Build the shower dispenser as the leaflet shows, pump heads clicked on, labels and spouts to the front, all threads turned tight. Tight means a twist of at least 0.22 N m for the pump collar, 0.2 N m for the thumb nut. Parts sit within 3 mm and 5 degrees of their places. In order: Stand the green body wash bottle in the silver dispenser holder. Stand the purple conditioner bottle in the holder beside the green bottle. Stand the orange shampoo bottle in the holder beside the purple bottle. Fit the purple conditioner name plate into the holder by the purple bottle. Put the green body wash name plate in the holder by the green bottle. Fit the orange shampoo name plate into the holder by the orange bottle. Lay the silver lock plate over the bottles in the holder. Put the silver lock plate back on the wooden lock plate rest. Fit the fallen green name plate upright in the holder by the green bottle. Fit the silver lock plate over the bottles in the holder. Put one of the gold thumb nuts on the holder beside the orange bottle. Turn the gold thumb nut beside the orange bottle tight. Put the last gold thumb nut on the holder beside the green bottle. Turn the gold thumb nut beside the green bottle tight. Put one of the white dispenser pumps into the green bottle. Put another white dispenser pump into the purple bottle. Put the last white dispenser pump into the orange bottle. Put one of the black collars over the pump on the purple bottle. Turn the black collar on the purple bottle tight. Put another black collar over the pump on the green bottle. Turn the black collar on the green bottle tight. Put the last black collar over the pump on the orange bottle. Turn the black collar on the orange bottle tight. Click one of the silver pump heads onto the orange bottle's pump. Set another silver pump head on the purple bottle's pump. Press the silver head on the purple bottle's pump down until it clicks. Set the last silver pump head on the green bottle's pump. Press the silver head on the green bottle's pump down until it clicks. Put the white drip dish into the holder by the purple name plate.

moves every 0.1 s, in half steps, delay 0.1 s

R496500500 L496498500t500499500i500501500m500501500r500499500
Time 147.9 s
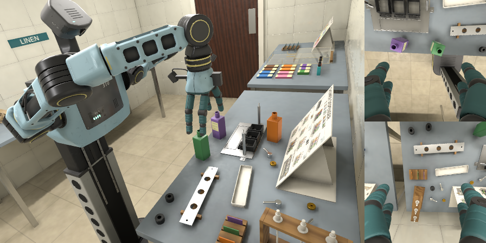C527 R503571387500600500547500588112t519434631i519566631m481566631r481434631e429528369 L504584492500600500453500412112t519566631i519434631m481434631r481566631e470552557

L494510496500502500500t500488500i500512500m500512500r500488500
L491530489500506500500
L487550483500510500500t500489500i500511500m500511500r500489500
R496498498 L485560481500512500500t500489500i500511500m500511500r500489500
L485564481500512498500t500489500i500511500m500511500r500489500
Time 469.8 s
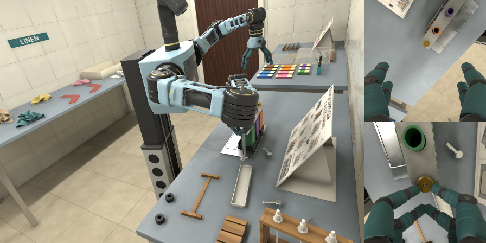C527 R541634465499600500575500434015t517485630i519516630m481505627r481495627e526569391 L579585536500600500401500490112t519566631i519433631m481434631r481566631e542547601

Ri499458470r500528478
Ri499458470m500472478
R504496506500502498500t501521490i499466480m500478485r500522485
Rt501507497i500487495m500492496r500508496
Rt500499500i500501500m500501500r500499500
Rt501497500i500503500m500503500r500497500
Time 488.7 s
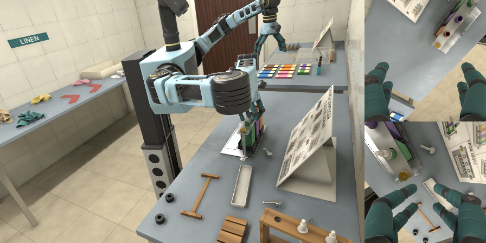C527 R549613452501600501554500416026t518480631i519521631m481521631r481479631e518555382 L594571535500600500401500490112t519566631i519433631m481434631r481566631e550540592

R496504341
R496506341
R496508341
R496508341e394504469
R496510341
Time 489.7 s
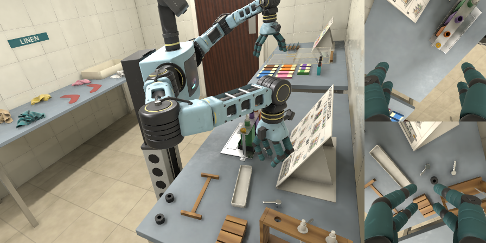C527 R549616389500600501554501416026t518480631i519521631m481521631r481479631e476559364 L594571535500600500401500490112t519566631i519433631m481434631r481566631e550540592

R496514341
R496516341
R496516345
R497516360
R498516382
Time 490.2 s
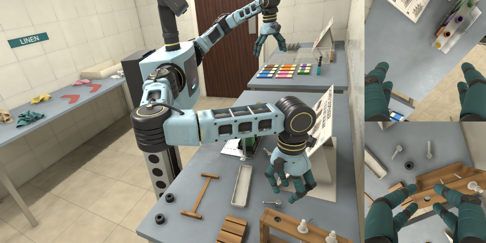C527 R549619358500600501554501416026t518480631i519521631m481521631r481479631e472560364 L594571535500600500401500490112t519566631i519433631m481434631r481566631e550540592

R497512422
hold
hold
hold
hold
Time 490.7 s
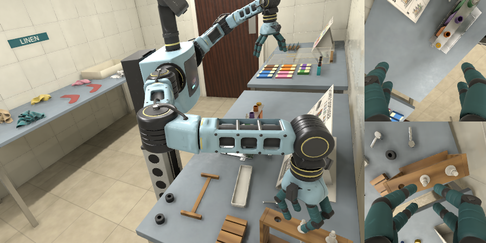C527 R549621342500600501554501416026t518480631i519521631m481521631r481479631e475561364 L594571534500600500401500490112t519566631i519433631m481434631r481566631e550540592

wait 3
R500500504 L500500504
L500500506
hold
L500500504
hold
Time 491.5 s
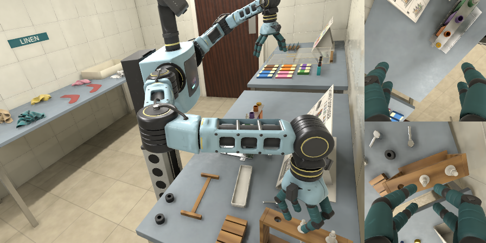C527 R549621342500600500554500416026t518480631i519521631m481521631r481479631e475561364 L595571535500600500401500490112t519566631i519433631m481434631r481566631e550540592

hold
hold
R494520500
R490540499
R490554499e506506498
R494554500e508502499
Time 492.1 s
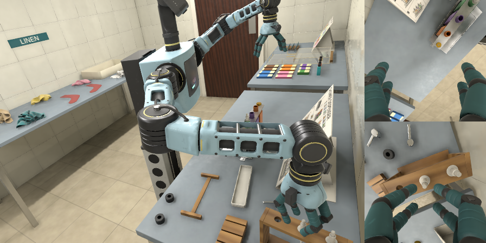C527 R548625342500600500554500416026t518480631i519521631m481521631r481479631e475561364 L595571535500600500401500490112t519566631i519433631m481434631r481566631e550540592

R496540502
hold
hold
Rt500506500i500495500m500494500r500506500
Ri500489500m500489500r500511500
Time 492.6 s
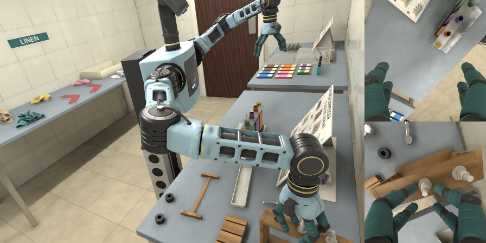C527 R548632342500600500554500416025t518480631i519521631m481521631r481480631e476561364 L595571535500600500401500490112t519566631i519433631m481434631r481566631e550540592

Rt500506500r500505500
Rt500506500i500495500m500495500r500506500
Rt500502499r500502499
Rt500505498i500493497m500494497r500508497
Rt500508496i500486494m500488494r500513494
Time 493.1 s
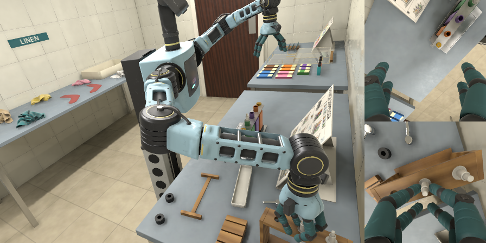C527 R548632342500600500554500416010t518487631i519513631m481511631r481489631e475561364 L595571535500600500401500490112t519566631i519433631m481434631r481566631e550540592

Rt500510495i500484492m500486493r500515493
Rt500509496i500485493r500510495
Rt500510496i500484493r500510495
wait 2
R498476502
R498452502
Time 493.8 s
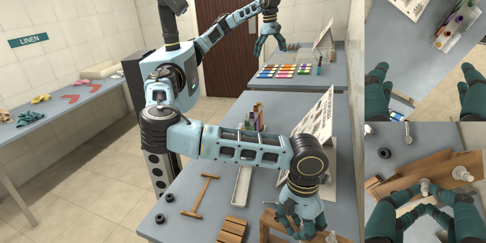C527 R548632342500600500554500416007t518488630i519512630m481506628r481494628e475561364 L595571535500600500401500490112t519566631i519433631m481434631r481566631e550540592

R498428502
R498414502
R500402502
R500392502500500502500
R500382502
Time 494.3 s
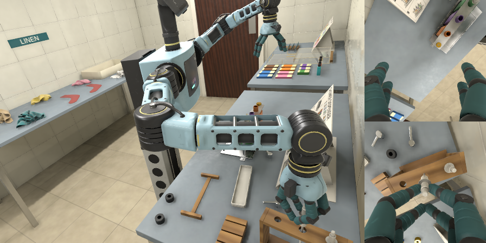C527 R548616342501600500554500416007t518488630i519512630m481506628r481494628e474559364 L595571535500600500401500490112t519566631i519433631m481434631r481566631e550540592

R500380506
R500396524
R501422548500496500500
R505448586500492500500
R506468621500488500500
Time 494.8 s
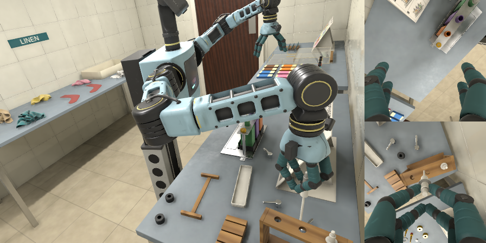C527 R548596346500600500555500416007t518488630i519512630m481506628r481494628e475556364 L595571535500600500401500490112t519566631i519433631m481434631r481566631e550540592

R509478643500486500500
R510486655500484502500
R510490659502484502500e526484504
R510494661502484500500e538484504
R510494661502486500500e548480507
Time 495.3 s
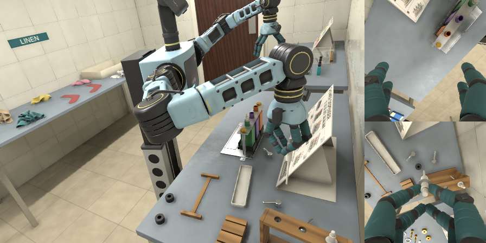C527 R551592375500600499563499422007t518488630i519512630m481506628r481494628e476555364 L595571535500600500401500490112t519566631i519433631m481434631r481566631e550540592

R510496661504486500500
R508496661504484500500
R510496661504484500500
R510498661502484500500
R510498661502484500500
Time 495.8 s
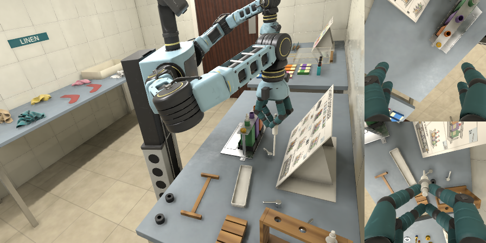C527 R553591406500600499571499429007t518488630i519512630m481506628r481494628e488551366 L595571535500600500401500490112t519566631i519433631m481434631r481566631e550540592

R508498661502484500500e603472549
R508498661504484500500
R508500661504484500500
R508500661504484500500
R510500661502484500500
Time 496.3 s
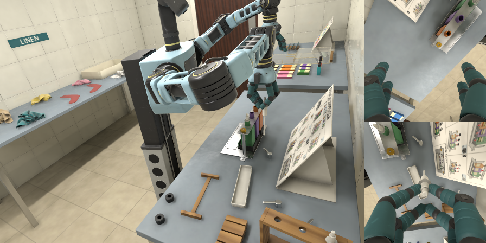C527 R556591438500600499578499438007t518488630i519512630m481506628r481494628e508546376 L595571535500600500401500490112t519566631i519433631m481434631r481566631e550540592

R510500661502484500500e598478604
R510500661502484500500e589478616
R508500661502486500500t500509497
R508500661504486498500
R508502659504486498500
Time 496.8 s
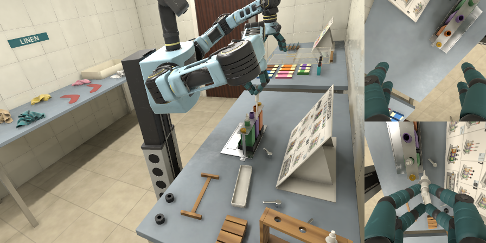C527 R558590470499600498584500446008t518488630i519511630m481506628r481494628e528541398 L595571535500600500401500490112t519566631i519433631m481434631r481566631e550540592

R507502643504486498500
R504502621502488498500
R501502578
R499500542
R497500516502498500500
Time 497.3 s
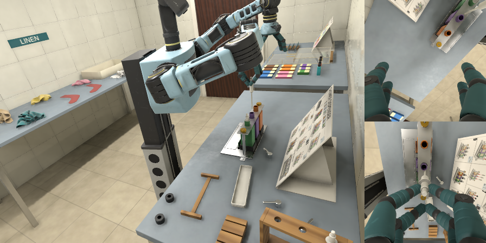C527 R560591494500600499588500453008t518488631i519511630m481506628r481494628e537540421 L595571536500600500401500490112t519566631i519433631m481434631r481566631e550540592

R498500504
R498500500502498500500
hold
hold
hold
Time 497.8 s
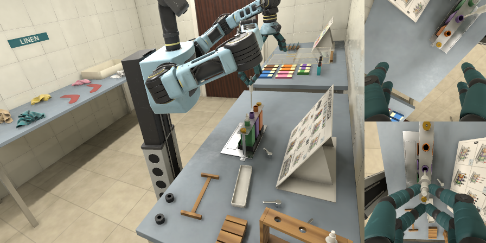C527 R560591496500600500589500454008t518488631i519511630m481506628r481494628e537541423 L595571535500600500401500490112t519566631i519433631m481434631r481566631e550540592

hold
hold
R496500496
hold
R496500496
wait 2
R496498498
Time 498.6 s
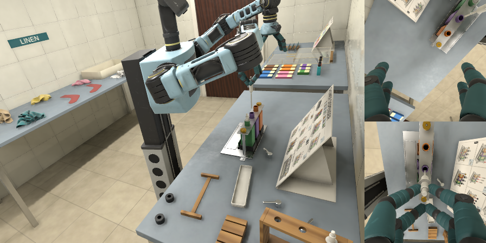C527 R560591495500600500589500454008t518488631i519511630m481506628r481494628e537541422 L595571535500600500401500490112t519566631i519433631m481434631r481566631e550540592

hold
R496510498
R496532496
R496564494
R498592496
R498610496
R498616498
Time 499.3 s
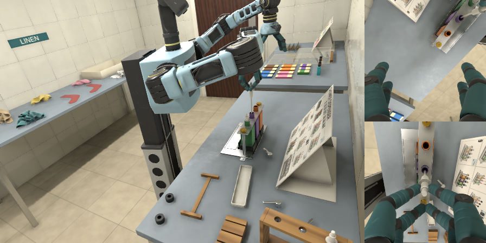C527 R560599495499600500589500454008t518488631i519511630m481506628r481494628e538544422 L595571535500600500401500490112t519566631i519433631m481434631r481566631e550540592

R496608500
R494592500
R494576500
R496566500
R498550498
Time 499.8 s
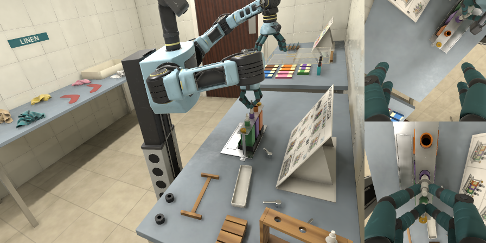C527 R560620495499600499589500454008t518488631i519511630m481506628r481494628e540554422 L595571535500600500401500490112t519566631i519433631m481434631r481566631e550540592

R498532498
hold
hold
hold
hold
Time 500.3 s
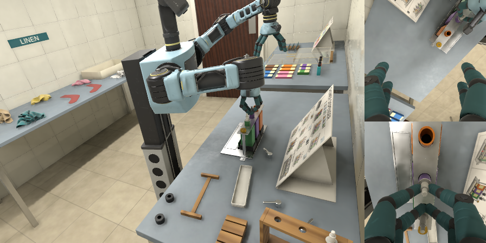C527 R560627495500600500589500454008t518488631i519511630m481506628r481494628e540557423 L595571535500600500401500490112t519566631i519433631m481434631r481566631e550540592

Rt500507498i500488495m500492497r500508497
Rt500502499i500496498m500497499r500503499
Rt500499500i500501500m500501500r500499500
Rt500497500i500503500m500503500r500497500
Rt500495500i500505500m500505500r500495500
Rt500493500i500507500m500509501r500490501
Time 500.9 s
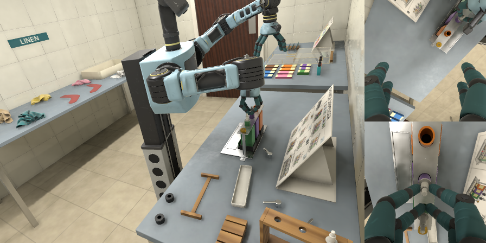C527 R560627495500600500589500454012t518486631i519513631m481508629r481493629e540557423 L595571535500600500401500490112t519566631i519433631m481434631r481566631e550540592

Rt500496500m500509502r500490502
Rm500508502r500492502
Rr500495501
hold
hold
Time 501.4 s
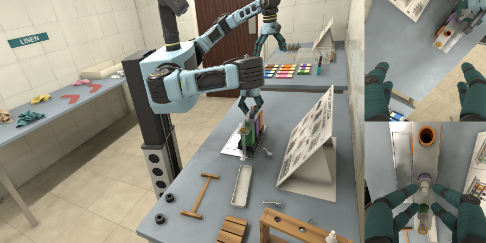C527 R560627495500600500589500454024t518480631i519520631m481519631r481481631e540557423 L595571535500600500401500490112t519566631i519433631m481434631r481566631e550540592

R496476498m500501500
R496454496t500499500i500501500m500502500r500498500e498474498
R497438482500504500500e493462480
R497436460500508500500r500499500e489464459
R497446422500516500500e479470426
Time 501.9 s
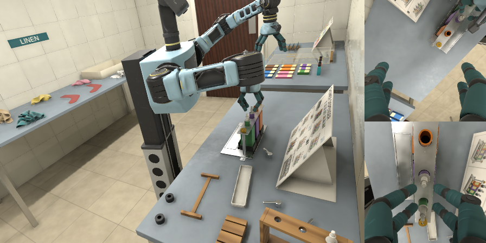C527 R560620494500600500588500453026t518479631i519521631m481521631r481479631e539554421 L595571536500600500401500490112t519566631i519433631m481434631r481566631e550540592

R497458388500520500500
R497472364500526500500
R495480351500528500500
R496488347500528502500
R494492345498528502500
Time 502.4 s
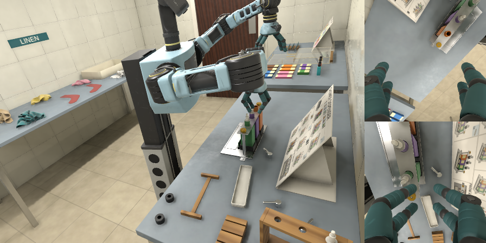C527 R560613470500600501580500440026t518479631i519521631m481521631r481479631e532549402 L595571535500600500401500490112t519566631i519433631m481434631r481566631e550540592

R494496345498530502500
R494496343498530502500
R496498343498530500500e403502414
R496500343498530500500
R494502343498530500500
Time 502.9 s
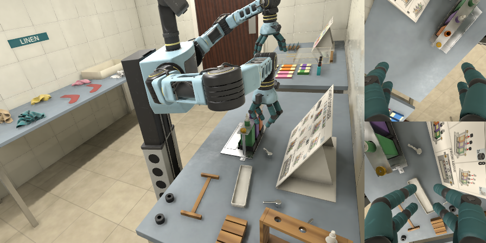C527 R560612439500600501566500425026t518479631i519521631m481521631r481479631e515550380 L595571535500600500401500490112t519566631i519433631m481434631r481566631e550540593

R494504343498528502500
R496506343498528502500
R496506343498528502500
R496508343498530500500
R494508343498530500500
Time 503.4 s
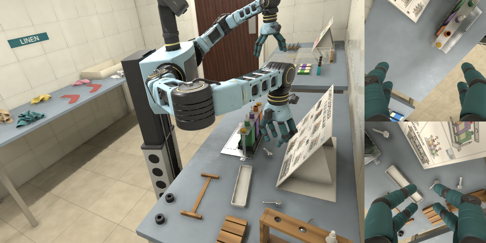C527 R559613408500600501550501414026t518479631i519521631m481521631r481479631e496553369 L595571535500600500401500490112t519566631i519433631m481434631r481566631e550540592

R494508343498530500500e441508484
R496510343498530500500
R496510345498530500500
R496512345498530500500
R496514345498528500500
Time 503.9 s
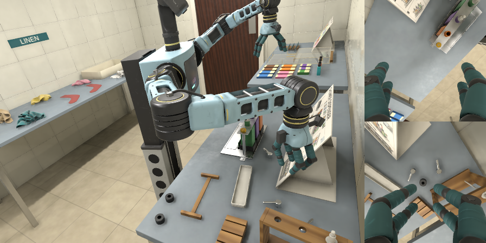C527 R559615377500600501531501405026t518479631i519521631m481521631r481479631e484555365 L595571535500600500401500490112t519566631i519433631m481434631r481566631e550540592

R496514343496528500500
R496516345496528500500
R496520349496528500500
R495524365498526500500
R495526389498522500500
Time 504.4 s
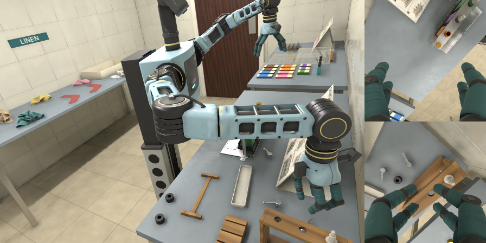C527 R559618347500600501512501401026t518479631i519521631m481521631r481479631e484557365 L595571535500600500401500490112t519566631i519433631m481434631r481566631e550540592

R495518428496514500500
R496510462
hold
hold
hold
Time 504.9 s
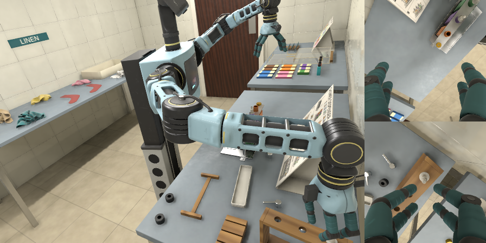C527 R559621334500600500504500400026t518479631i519521631m481521631r481479631e489558366 L595571535500600500401500490112t519566631i519433631m481434631r481566631e550540592

hold
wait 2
R500498506
Re506492502
hold
hold
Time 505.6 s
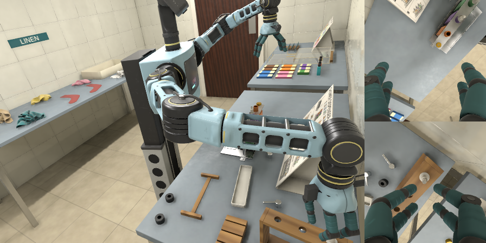C527 R559621335500600500504500400026t518479631i519521631m481521631r481479631e489558366 L595571535500600500401500490112t519566631i519433631m481434631r481566631e550540592

hold
hold
hold
R500522502
R500544504
R500558504
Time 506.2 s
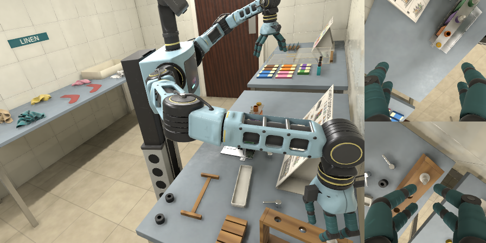C527 R559623335500600500504500400026t518479631i519521631m481521631r481479631e489558366 L595571535500600500401500490112t519566631i519433631m481434631r481566631e550540592

R500556502
R498540502
hold
hold
Rt500506500i500495500m500494500r500506500
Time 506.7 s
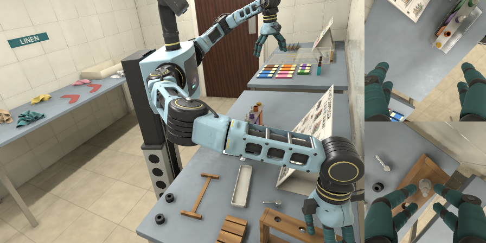C527 R559632335500600500504500400026t518479631i519521631m481521631r481479631e491561367 L595571535500600500401500490112t519566631i519433631m481434631r481566631e550540593

Rt500503500i500498500m500498500r500502500
Rt500505499i500493499m500492498r500507498
Rt500505500i500496500m500495500r500505500
hold
Rt500504501i500497501m500497501r500503501
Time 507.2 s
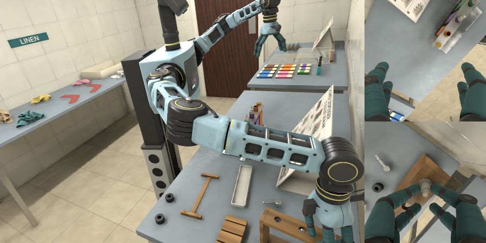C527 R559632335500600500504500400013t518486631i519515630m481514631r481486630e491561367 L595571535500600500401500490112t519566631i519433631m481434631r481566631e550540593

Rt500503500i500496500m500496500r500504500
Rt501500500i500498500r500503500
Rt500504498i500495498m500495498r500505498
Rt500509496i500489495m500490495r500510495
Rt500512495i500484493m500487493r500513493
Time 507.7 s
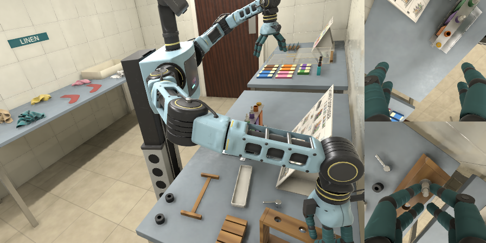C527 R559632335500600500504500400010t518488631i519514631m481509630r481491630e491561367 L595571535500600500401500490112t519566631i519433631m481434631r481566631e550540592

Rt500510496
Rt500510496
Ri500484493r500509496
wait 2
R498476502
R498450502
R498426502
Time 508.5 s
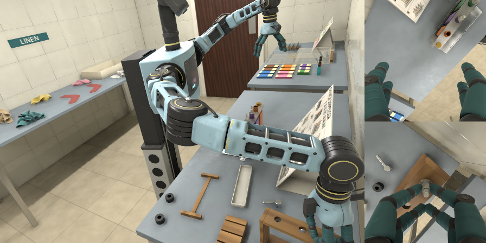C527 R559630335500600500504500400008t518489631i519513631m481506628r481494628e491560367 L595571535500600500401500490112t519566631i519433631m481434631r481566631e550540592

R498412502
R498398502
R498388502
R498378502
R496374506
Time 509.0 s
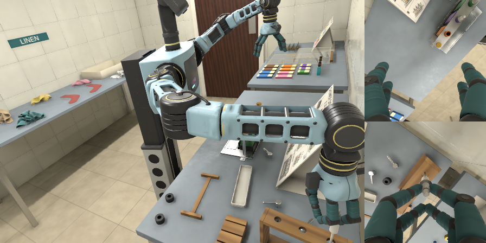C527 R559611335500600500504500400008t518489631i519513631m481506628r481494628e489556366 L595571535500600500401500490112t519566631i519433631m481434631r481566631e550540592

R481392521
R463416540
R446448559
R440470566
R451486553
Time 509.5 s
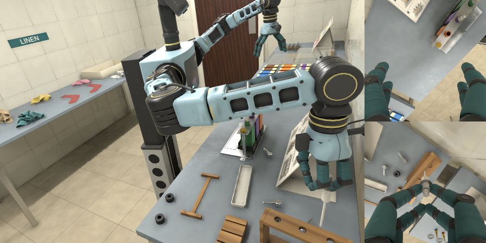C527 R554593341500600499505499400008t518489631i519513631m481506628r481494628e483551365 L595571535500600500401500490112t519566631i519433631m481434631r481566631e550540592

hold
hold
hold
hold
R498500502502500500500
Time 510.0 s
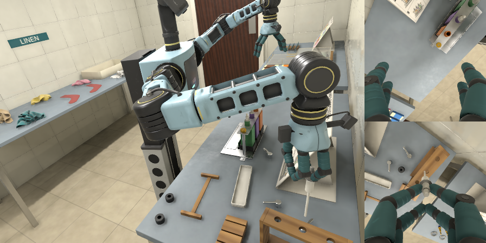C527 R549592346500600499504499400008t518489631i519513631m481506628r481494628e476553364 L595571535500600500401500490112t519566631i519433631m481434631r481566631e550540592

hold
hold
hold
B498502499
B494508496
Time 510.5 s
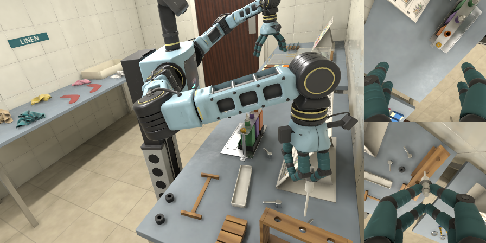C527 R549592346500600500504500400008t518489631i519513631m481506628r481494628e476553364 L595571535500600500401500490112t519566631i519433631m481434631r481566631e550540592

B488516491
B482525487
B476533483
B471539480
B467544477
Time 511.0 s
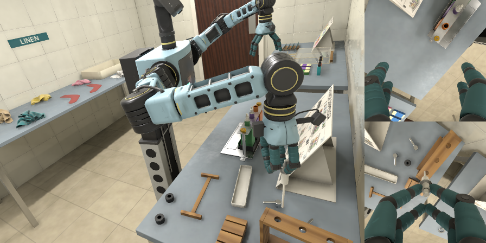C527 R537592357500600500500500400008t518489631i519513631m481506628r481494628e466553376 L591571544500600500400500494112t519566631i519433631m481434631r481566631e549540602

B464549475
B462552473
B461553472
B461553472
B462552473
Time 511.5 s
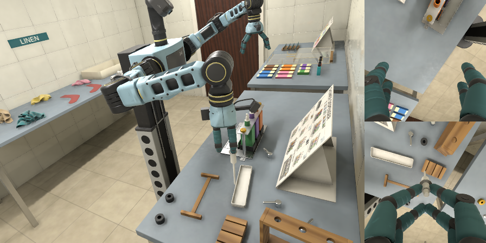C527 R511592384500600500490500401008t518489631i519513631m481506628r481494628e444553409 L584571564500600500400500504112t519566631i519433631m481434631r481566631e548540625

B464549475
B467545477
B471540479
B476533482
B481525487
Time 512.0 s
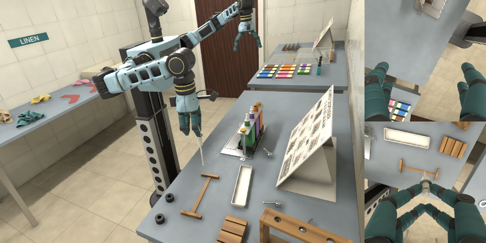C527 R491592410500600500481500402008t518489631i519513631m481506628r481494628e426553442 L579571583500600500401500513112t519566631i519433631m481434631r481566631e549540647

B487517491
R496502496 B494509495
hold
hold
hold
